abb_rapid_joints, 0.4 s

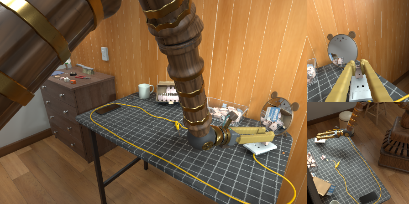R joints -44 48 107 -146 55 -14, 915 664 86, 94 27 -22, 28 -96 1, 15. Camera 411 52 520, 8 91 -40, 100 -9 -2
MoveAbsJ [-44.1,47.7,106.9,-146.4,55.4,-14.5], vmax, fine, tool0;
g_MoveTo 15.4;

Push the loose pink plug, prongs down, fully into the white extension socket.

MoveAbsJ [-44.1,48.8,106.7,-146.6,55.4,-13.9], vmax, fine, tool0;
g_MoveTo 0.1;
